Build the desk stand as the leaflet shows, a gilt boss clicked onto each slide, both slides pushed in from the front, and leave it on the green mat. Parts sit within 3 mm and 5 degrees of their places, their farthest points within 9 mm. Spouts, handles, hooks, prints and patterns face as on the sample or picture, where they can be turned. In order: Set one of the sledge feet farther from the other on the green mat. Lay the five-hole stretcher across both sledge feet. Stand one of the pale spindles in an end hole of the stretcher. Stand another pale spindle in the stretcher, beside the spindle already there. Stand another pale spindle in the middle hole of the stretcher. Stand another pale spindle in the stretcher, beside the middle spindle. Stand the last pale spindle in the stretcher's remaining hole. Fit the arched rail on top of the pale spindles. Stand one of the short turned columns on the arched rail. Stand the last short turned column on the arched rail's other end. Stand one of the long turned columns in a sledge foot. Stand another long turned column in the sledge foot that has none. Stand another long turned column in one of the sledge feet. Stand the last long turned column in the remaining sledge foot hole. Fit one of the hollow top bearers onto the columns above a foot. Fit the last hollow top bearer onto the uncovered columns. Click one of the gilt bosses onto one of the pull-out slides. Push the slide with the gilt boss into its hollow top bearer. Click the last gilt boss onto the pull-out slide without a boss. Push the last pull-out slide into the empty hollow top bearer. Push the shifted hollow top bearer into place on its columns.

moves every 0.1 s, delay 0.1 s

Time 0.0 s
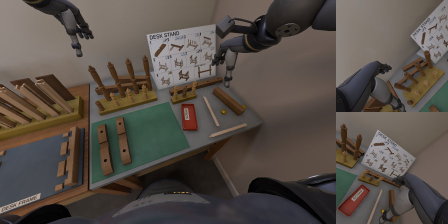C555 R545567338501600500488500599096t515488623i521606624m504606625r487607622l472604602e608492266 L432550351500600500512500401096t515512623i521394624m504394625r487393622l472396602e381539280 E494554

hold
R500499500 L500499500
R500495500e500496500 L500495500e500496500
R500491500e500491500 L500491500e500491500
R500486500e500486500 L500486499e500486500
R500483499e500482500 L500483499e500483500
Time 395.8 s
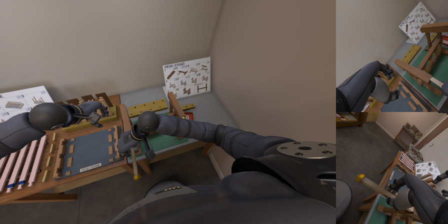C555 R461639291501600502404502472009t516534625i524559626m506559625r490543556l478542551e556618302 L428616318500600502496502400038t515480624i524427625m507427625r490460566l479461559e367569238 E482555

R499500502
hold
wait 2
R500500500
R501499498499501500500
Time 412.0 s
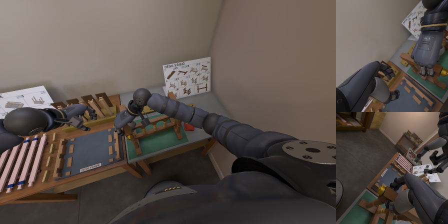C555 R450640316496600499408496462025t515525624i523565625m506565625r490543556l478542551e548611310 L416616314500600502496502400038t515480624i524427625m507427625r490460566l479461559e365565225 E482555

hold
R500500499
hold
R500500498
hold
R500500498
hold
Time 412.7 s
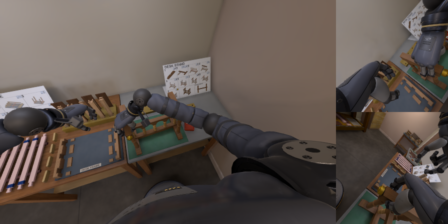C555 R450640316496600499408496462025t515524624i523565625m506565625r490543556l478542551e548611310 L416616314500600502496502400038t515480624i524427625m507427625r490460566l479461559e365565225 E482555

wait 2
Rt501512497i500494498m500494498
Rt499500500i500499500m500499500
Rt500499500i500502500m500502500
Rt500498500i500503500m500503500
Rt500497500i500504500m500504500
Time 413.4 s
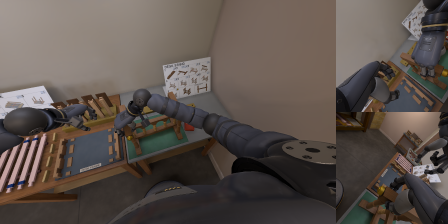C555 R450640316496600499408496462028t514522624i523566626m506566625r490543556l478542551e548611310 L416616314500600502496502400038t515480624i524427625m507427625r490460566l479461559e365565225 E482555

Rt501493500i500509500m500509500r500499502l500499501
Rt501492500i500510500m500511500r500497503l501497503
Rt500495500i500508500r500498506l500499504
R501499500t500499500r500499504l500499503
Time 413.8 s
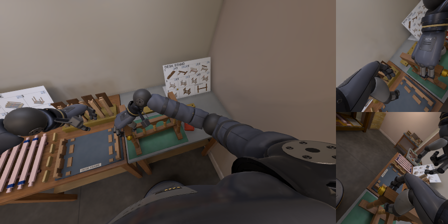C555 R450640316496600499408496461044t515516624i523575625m506575625r490541558l478540552e548611310 L416616314500600502496502400038t515480624i524427625m507427625r490460566l479461559e365565225 E482555

Rl501499505
Rr500500502
R500500500l501500504
Rr500500502l500500502
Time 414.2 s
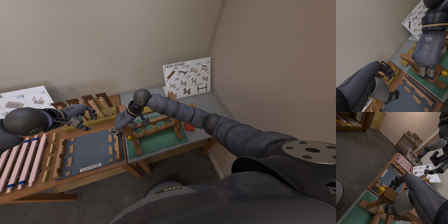C555 R451640316496600499408496461049t515515624i523579625m506579625r490540562l479539558e548611310 L416616314500600502496502400038t515480624i524427625m507427625r490460566l479461559e365565225 E482555

Rr500500502
Rr500500502
R500498500r500500502
R500495500
R501488500
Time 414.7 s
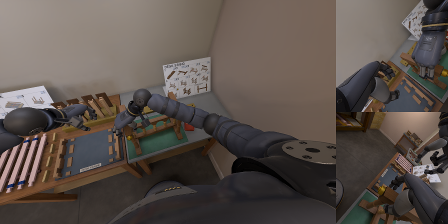C555 R451640316496600499408496461049t515515624i524579625m506579625r490540565l479539560e548611310 L416616314500600502496502400038t515480624i524427625m507427625r490460566l479461559e365565225 E482555

R503481500
R509474503499500499500
R517468506
R526464509
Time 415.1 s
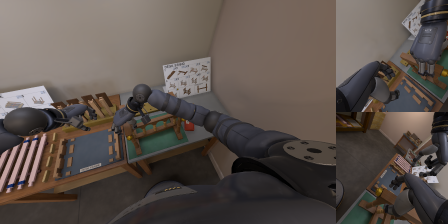C555 R452632316497600499408496461049t515515624i524579625m506579625r490540566l479539560e548609313 L416616314500600502496502400038t515480624i524427625m507427625r490460566l479461559e365565225 E482555

R534463511
R536463511e522489509
R535464511
R528470509
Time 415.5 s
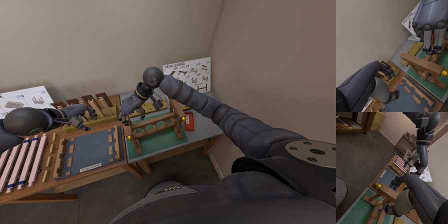C555 R465617320497600499408496462049t515515624i523579625m506579625r490540566l479539560e556603317 L416616314500600502496502400038t515480624i524427625m507427625r490460566l479461559e365565225 E482555

R519479507
R510488504
R504495501
hold
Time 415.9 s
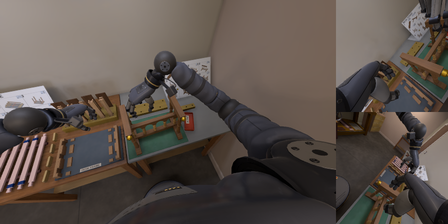C555 R474607324497600499408496462049t515515624i523579625m506579625r490540566l479539560e562599320 L416616314500600502496502400038t515480624i524427625m507427625r490460566l479461559e365565225 E482555

hold
R500501500
hold
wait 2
R494503503t500505500i500495500m500495500
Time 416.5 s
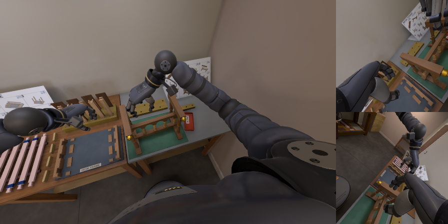C555 R474607323497600498408497462049t515515624i523579625m506579625r490540566l479539560e562599320 L416616314500600502496502400038t515480624i524427625m507427625r490460566l479461559e365565225 E482555

R487508507500502500500
R476515514501504500500t500505500i500495500m500495500
R466521520501506500500t500504500i500495500m500495500
R460525524500506500500t500504500i500495500m500495500
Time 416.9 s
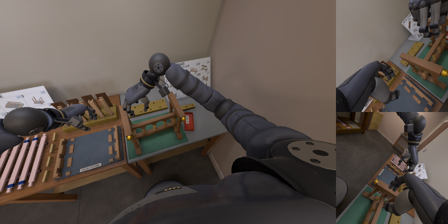C555 R467611328497600499406497465038t515520624i523573625m506574625r490540566l479539560e558600320 L416616314500600502496502400038t515480624i524427625m507427625r490460566l479461559e364565225 E482555

R458527525500507500500t500504500i500495500m500495500
R458527525501507500500t500504500i500495500m500495500
R459526524502507500500t500504500i500495500m500495500
R465523521501506500500t500505500i500495500m500495500
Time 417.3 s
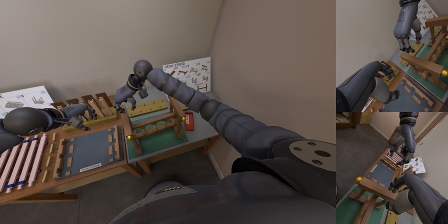C555 R449623338498600498403498474027t515525624i523567626m506567625r490540566l479539560e544600319 L416616314500600502496502400038t515480624i524427625m507427625r490460566l479461559e365565225 E482555

R473519516501505501500t500505500i500494500m500495500
R484513510t500505500i500494500m500495500
R494508505t500505500i500494500m500495500
R499505501t500505500i500494500m500495500
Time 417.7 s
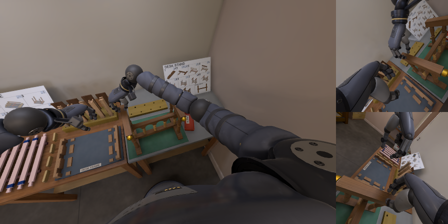C555 R440630344498600499402498479014t515531625i524560626m506561626r490540566l479539560e533598318 L416616314500600502496502400038t515480624i524427625m507427625r490460566l479461559e365565225 E482555

R500504499t499505500i500494500m500495500
R500504500t499505500i500494500m500495500
R500503500t500505500m500494500
R500502500t500505500
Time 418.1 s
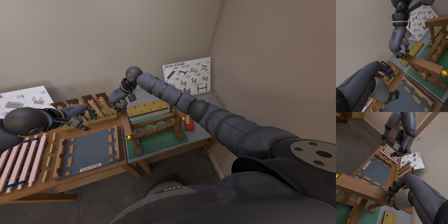C555 R439632344497600500402497479001t515537625i524553626m506554626r490540566l479539560e533599318 L416616314500600502496502400038t515480624i524427625m507427625r490460566l479461559e365565225 E482555

Rt500505500
Rt500505498i499497498m500497498
Rt502517493i498491496m499492495r500500498l500501498
Rt503522490i497489495m499489494r500500497l501500497
